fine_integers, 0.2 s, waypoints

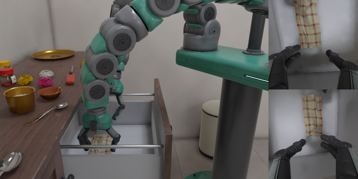R 579 -199 669, 28 9 -96, 82 -55 19, 40, tips 0 -29 145, 12 28 146, -12 28 146. L 685 -59 642, -10 -18 -98, -72 69 -5, 69, tips 0 44 145, 12 -42 146, -12 -43 147. Camera 982 582 1102, -53 -77 -35, -82 57 -1
57948,-19854,66850,26770,14669,4450,4001,0,-2919,14510,1152,2795,14631,-1151,2790,14626,68501,-5925,64161,11562,-27373,1889,6933,0,4381,14521,1152,-4248,14635,-1151,-4277,14653

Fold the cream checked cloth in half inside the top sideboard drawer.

57954,-19862,66847,26774,14669,4462,3974,0,-2932,14501,1151,2877,14649,-1151,2871,14644,68359,-7383,62858,11868,-27465,1892,7022,0,4424,14521,1152,-4305,14635,-1151,-4335,14653
